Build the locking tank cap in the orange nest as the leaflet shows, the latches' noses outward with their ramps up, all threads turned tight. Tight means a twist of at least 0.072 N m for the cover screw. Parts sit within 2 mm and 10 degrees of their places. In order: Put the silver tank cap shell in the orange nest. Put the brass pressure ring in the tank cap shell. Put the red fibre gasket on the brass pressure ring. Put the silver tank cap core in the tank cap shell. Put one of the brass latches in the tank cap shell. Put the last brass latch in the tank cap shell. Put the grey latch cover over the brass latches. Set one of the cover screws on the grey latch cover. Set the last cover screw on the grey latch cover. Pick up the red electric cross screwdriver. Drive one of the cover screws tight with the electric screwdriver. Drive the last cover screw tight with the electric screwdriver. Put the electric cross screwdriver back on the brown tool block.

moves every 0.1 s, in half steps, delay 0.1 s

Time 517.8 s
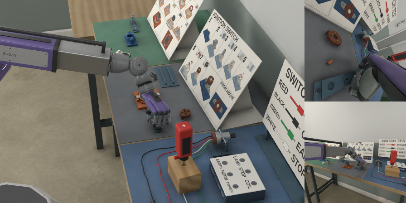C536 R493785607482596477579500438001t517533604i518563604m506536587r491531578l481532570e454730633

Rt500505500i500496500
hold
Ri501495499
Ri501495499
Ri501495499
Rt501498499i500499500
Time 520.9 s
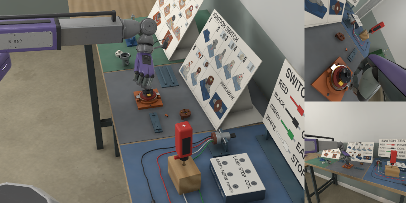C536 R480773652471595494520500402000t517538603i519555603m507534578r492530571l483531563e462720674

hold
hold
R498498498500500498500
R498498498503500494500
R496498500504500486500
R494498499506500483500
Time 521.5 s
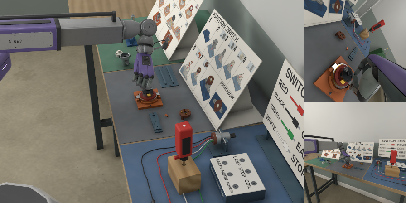C536 R480773652473596495520501402000t517538603i519555603m507534578r492530571l483531563e460720674

R496500500504500484500t501502499i500499500
R496500498503500488500
hold
Rt500502499i500498499
hold
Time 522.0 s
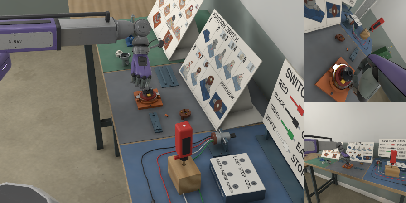C536 R480774652483598498520502402000t518539603i519555603m507534578r492530571l483531563e456720673

hold
R498498500500500496500
R498498500499500494500
R498498498499500494500
R498498498499498494500
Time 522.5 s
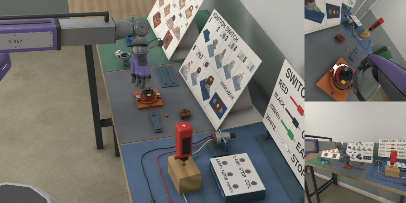C536 R480774653485599498520501402000t518539603i519555603m507534578r492530571l483531563e454720673

R496500498
R496504500500500498500
R496506500
R498506500
R498502498
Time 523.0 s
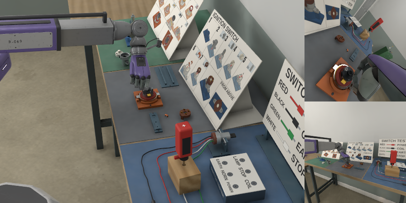C536 R480775653487599497520500402000t518539603i519555603m507534578r492530571l483531563e453721673

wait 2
Rt500501500i500499500r500500499
Rt500501500i500501500r500500499l499500500
Rt500499500r499500500l499500500
Rr499500500l501500500
Rt500498500i500502500r500500501l501500500
Rt500497500i499503501m500500501l501500501
Rt500494501i499507502m500501503r500501503l500500504
Ri499506501m500501505l500501506
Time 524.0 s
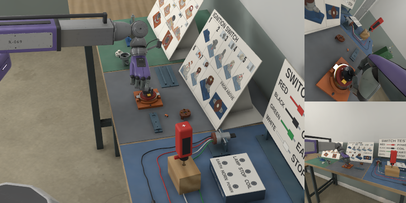C536 R480775653487599497520500402000t518535603i519559604m507534579r492530573l482531564e453721673

Rt500497501m500501505r500501503
Rm500501505r500501503
Rl500501502
Rl500501502
Rl500501502
Rm500501501
hold
R498496498
R498486498
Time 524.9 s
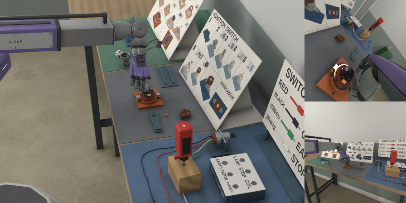C536 R480775653487599497520500402003t518532604i518563604m507536587r491532578l482532570e453721673

R498470496
R499444490
R503422478
R509410459500498498500
R515408441
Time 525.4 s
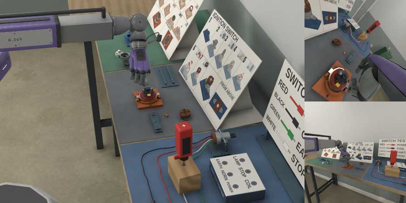C536 R480766651488599498520500402003t518532604i518563604m507536587r491532578l482532570e453713671

R521414428500498498500
R524422418500498496500
R525430408500496496500
R526436404500496496500
R526444400
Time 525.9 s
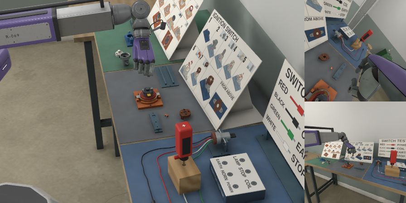C536 R486745633490599498522501402003t518532604i518563604m507536587r491532578l482532570e456696656

R527450398498498496500
R529454397499496494500
R529456395
R529458395500498496500
R529462393500498496500
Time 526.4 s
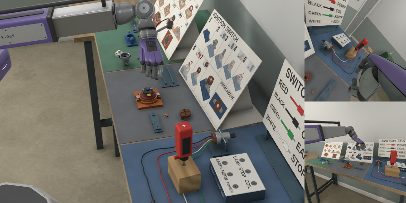C536 R494732606493600498525500403003t518532604i518563604m507536587r491532578l482532570e463684630

R529466393501496494500
R529470393
R529472391498496496500
R529474391500496496500
R529476391501496494500
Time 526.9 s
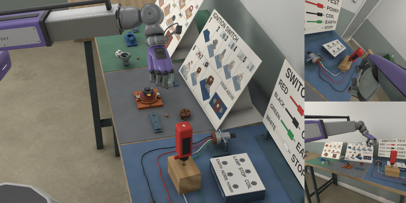C536 R503725580495600499528501404003t518532604i518563604m507536587r491532578l482532570e470678607

R530478389
R529484391499498494500
R529488393501496494500
R528494401
R525500410500498496500
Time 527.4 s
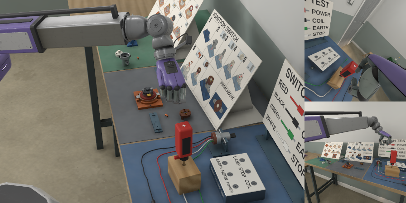C536 R511721553499600501531501405003t518532604i518563604m507536587r491532578l482532570e476675583

R516506435498498496500
R509510463
R502508486
R500504496
hold
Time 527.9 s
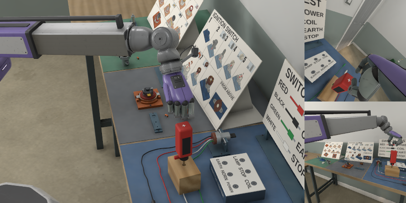C536 R515723541500600500532500405003t518532604i518563604m507536587r491532578l482532570e478676575

hold
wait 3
R496498502
hold
R498498502
hold
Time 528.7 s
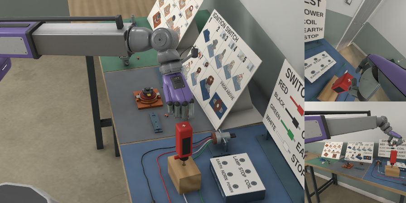C536 R514723541501600500532500405003t518532604i518563604m507536587r491532578l482532570e478677575

hold
hold
Rt500499501i500501502m499500501
Rt500493508i499510510m499505507
Rt501481514i500523515m498525528
Rt499468516i502534512m499548535
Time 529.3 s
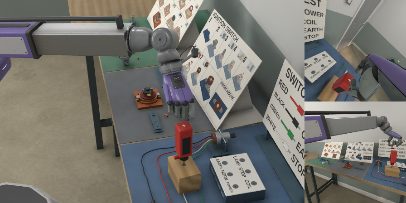C536 R515723541501600500532500405011t518528609i518569611m506539591r491532578l482532570e478677575

Rt498466510i504527505m501555526
Rt499477504i505515501m502539511
Rt500488500i504506499m501526501
Rt500495499i503504499
Rt498498500m500508499
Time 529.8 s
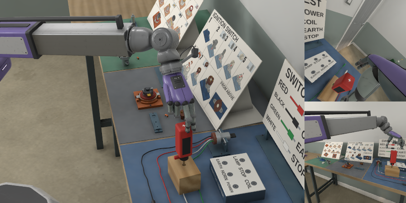C536 R515723541501600500532500405093t517491622i523602620m506602624r491532578l482532570e478677575

R496504500t498503500i500498501m500496500
R496516500t499508500i500494502m500490500
R496532500t500511500i500491503m500489500
R498546500t500511500i500490503m500490500
R498546500t500511500i500489502m500490500
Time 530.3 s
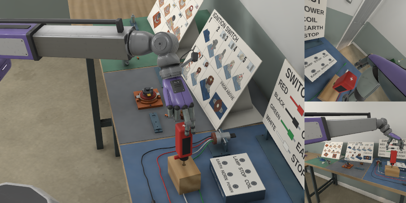C536 R514728541501600500532500405081t515499622i524596621m506594623r491532578l482532570e478680575

R498538500t500511500i500489501m500490500
R496524500t500504500i500498500m500498499
Rt500516499i499493501m500493499r500499497l501499498
Rt500496500i500498500m500498500r500499500l500500501
Rt500498500i500497500r500500501
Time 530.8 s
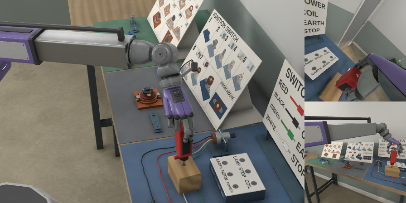C536 R514735541501600500532500405054t515515622i523584623m506583623r491531577l482532569e478687575

Rt500497500i500501499m500497500r500500501
Rm500495500
Rt500505500i500498500
Rt499505500i500494500m500495500
Ri500494500m500495500
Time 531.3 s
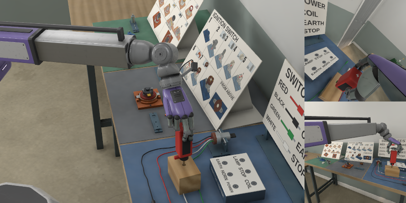C536 R514735541501600500532500405050t515514622i523581623m506577623r491531578l482532570e478687575

Rt500503500m500495500
Ri500495500m500495500
Rt500502500i500495500m500495500
Rt500503500i500495500m501500500
Rt500499500i500496500
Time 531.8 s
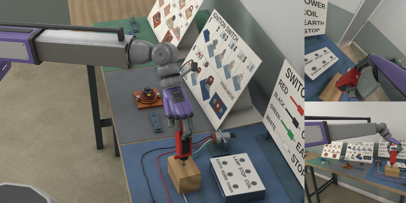C536 R514735541501600500532500405041t515517622i523574623m506572623r491531578l482532570e478687575

Ri500496500
Rt500509498i500497500m500495499r500500499
Rt502525493i499490498m499487496r500499496l501500497
Rt504538486i498482496m499480493l502499496
Rt504540484i498479495m499479492r500499496
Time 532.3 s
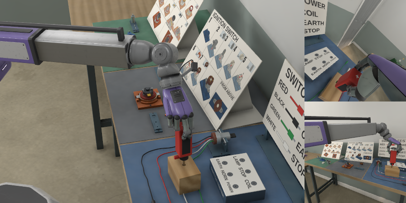C536 R514735541501600500532500405037t515519622i523571623m507571623r492531577l482532569e478687575

Ri498478494m499478491r500499496l502500496
Rr500499496l502500496
Rr500499496
Rt505540483r500499496l501499496
R498496500
R498486500r500499496l500499497
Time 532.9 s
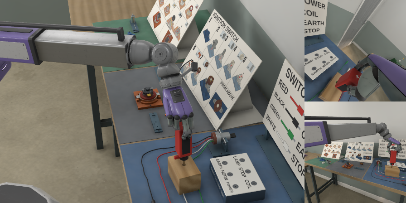C536 R514735541501600500532500405036t515520622i524570623m507571623r492529571l484531562e478687575

R498472500r500499496l500500498
R498450500
R498432500r500500496l500501498
R498422500
R496424503
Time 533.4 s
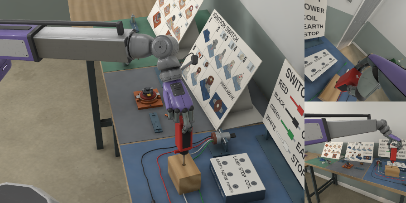C536 R514725541501600500532500405036t515520622i524570623m507571623r492528566l483531557e478677575

R491436523
R488448549r500501498
R482462580502500500500
R476470598
R473478609
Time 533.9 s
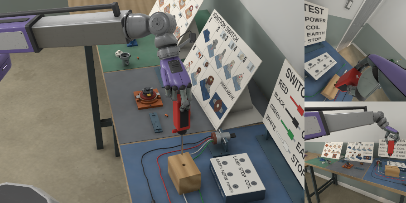C536 R512713553501600501532500405036t515520622i524570623m507571623r492529565l483531556e475667587

R473486609
R474490612
R472492613
R472494611
R472496611
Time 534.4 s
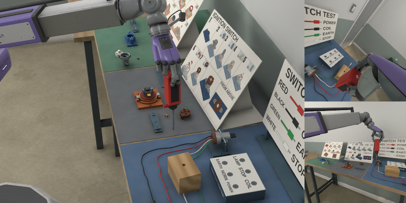C536 R506710580501600500531500405036t515520622i524570623m507571623r492529565l483531556e468666611

R474500612502500502500
R474500612
R474502612
R473504609
R473506609
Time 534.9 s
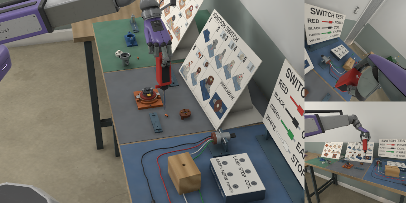C536 R499711608500600501531500405036t515520622i524570623m507571623r492529565l483531556e462667635

R473508609
R475508610
R475510608t506540483r500500498
R475512606
R476516600
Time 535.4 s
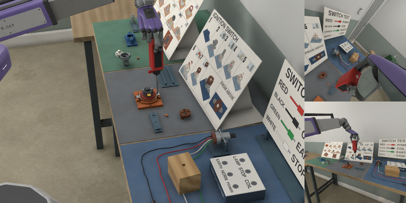C536 R494714633500600500531500405036t515520622i524570623m507571623r492529564l483531556e457669654

R478516584
R482516564
R487516541
R491516525
R495510511
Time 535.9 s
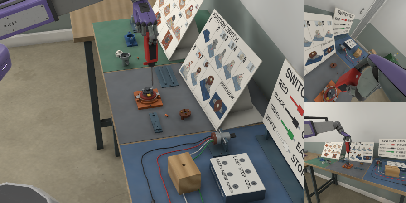C536 R489719653500600501531501405036t516520622i524570623m507570623r492529564l483531556e453674671

R498500504502500500500
R498496498
hold
hold
hold
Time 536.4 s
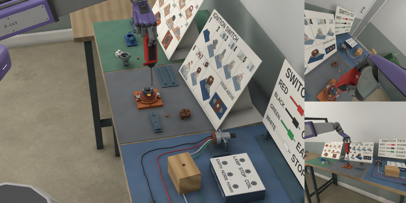C536 R489721654500600501531501405036t516520622i524570623m507570623r492529564l483531556e453675671

hold
R497494496
hold
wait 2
R498502500502500500500
R498508500
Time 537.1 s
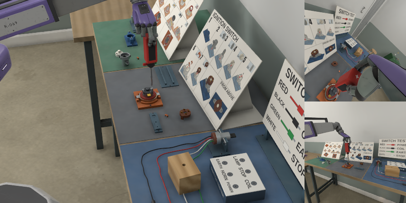C536 R489720653500600502531502405036t516520622i524570623m507570623r492529564l483531556e453675671

R498512498
R496510498
R496510498
R496508500
R498510500
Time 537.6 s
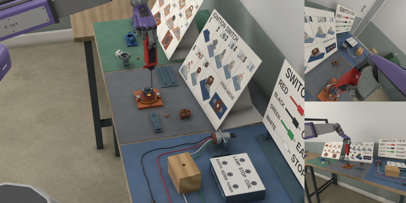C536 R489723654500600502531502405036t516520622i524570623m507570623r492529564l483531556e453677670

R498512500
R498512498
R498512498502500502500
R500512498
hold
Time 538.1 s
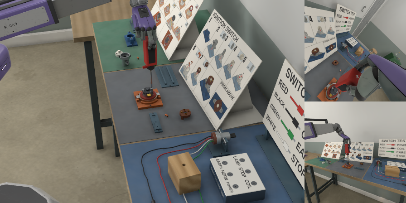C536 R489724654500600503531503405036t516519622i524570623m507570622r492529564l483531556e453677670

hold
hold
hold
hold
hold
